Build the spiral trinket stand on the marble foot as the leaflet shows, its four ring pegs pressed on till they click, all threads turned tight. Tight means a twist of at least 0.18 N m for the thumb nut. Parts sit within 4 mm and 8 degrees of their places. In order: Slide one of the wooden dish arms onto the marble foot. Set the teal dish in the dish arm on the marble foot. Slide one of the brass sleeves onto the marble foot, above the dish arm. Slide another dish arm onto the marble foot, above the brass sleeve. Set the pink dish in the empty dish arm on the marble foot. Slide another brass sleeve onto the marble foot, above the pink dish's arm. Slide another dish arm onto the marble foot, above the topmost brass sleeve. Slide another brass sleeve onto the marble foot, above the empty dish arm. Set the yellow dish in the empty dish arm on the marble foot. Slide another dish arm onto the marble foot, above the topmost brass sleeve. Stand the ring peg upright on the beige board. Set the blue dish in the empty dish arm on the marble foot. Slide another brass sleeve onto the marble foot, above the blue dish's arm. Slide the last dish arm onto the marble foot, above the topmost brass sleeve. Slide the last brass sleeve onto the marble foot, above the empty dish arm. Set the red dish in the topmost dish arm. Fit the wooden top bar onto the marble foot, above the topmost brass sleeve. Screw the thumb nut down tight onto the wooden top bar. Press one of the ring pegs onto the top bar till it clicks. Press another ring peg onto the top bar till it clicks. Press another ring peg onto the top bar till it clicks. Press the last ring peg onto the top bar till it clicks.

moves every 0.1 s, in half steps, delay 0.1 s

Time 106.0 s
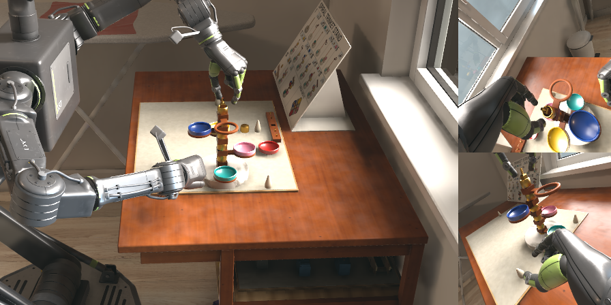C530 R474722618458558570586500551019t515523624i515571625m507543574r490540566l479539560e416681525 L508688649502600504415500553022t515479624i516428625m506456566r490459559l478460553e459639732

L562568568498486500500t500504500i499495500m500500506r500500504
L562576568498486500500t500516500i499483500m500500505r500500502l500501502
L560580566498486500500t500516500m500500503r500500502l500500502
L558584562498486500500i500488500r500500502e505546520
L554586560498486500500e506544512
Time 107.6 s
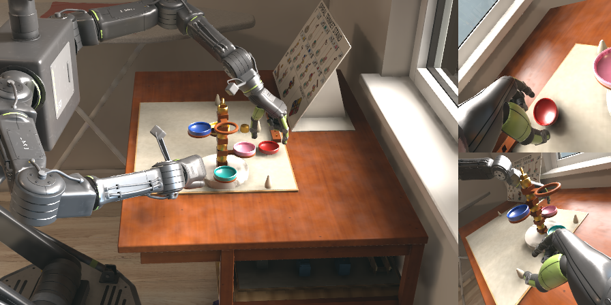C530 R474722618458558570586500551019t515523624i515571625m507543574r490540566l479539560e415681525 L534732677500600501405499533047t515496624i515411626m506457574r490460566l479460559e463663741

L496534488500500498500t500495500i500504500
L496528492
L498510498t500495500i500504500
Lt500496500i500504500
Lt500496500i500504500
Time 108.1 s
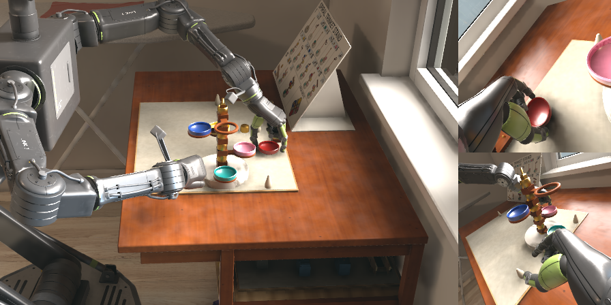C530 R474722618458558570586500551019t515523624i515571625m507543574r490540566l479539560e416681525 L534737675500600501405500533039t515490624i515415626m506457574r490460566l479460559e463666739

Lt500496500i500504500
Lt500497500i500505500
Lt500501500i500501500
L498492500t501496500i501504500m500500499r500500499
L496466492t501491499i501508499m500500497r500500497l500500497
L493434480t501488499i501511499e500462492
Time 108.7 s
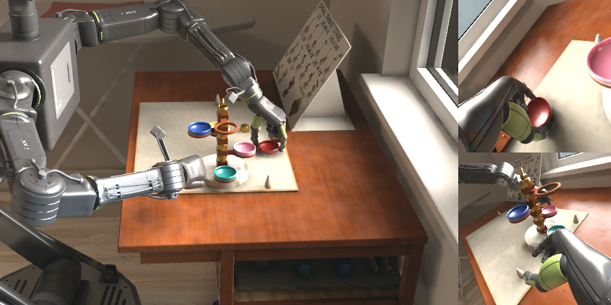C530 R474722618458558570586500551019t515523624i515571625m507543574r490540566l479539560e415681525 L534735675500600501405500532035t515488624i515419626m506457573r490460565l479460559e463665739

L485410456m500500497r500500497
L478398435t500487499i500512499m500500497r500500497l501500498
L476396423i501512499m500500497r500500497l501499498
L473398419m500500497r500500497l501499498e506446446
L469402417t501488499m500500497r500500497l500500498e504444440
